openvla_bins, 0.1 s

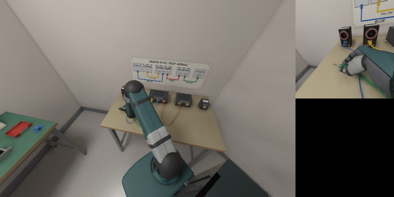R -259 107 987, -73 33 60, 27 -66 70, 0, tips 16 42 124, 16 65 125, 7 45 63. Base. Head -32 44. Camera 810, 0 -71 -70

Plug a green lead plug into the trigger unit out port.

128 128 128 128 128 128 0 128 128 128 128 128 128 128 128 128 128 128 128 128 128
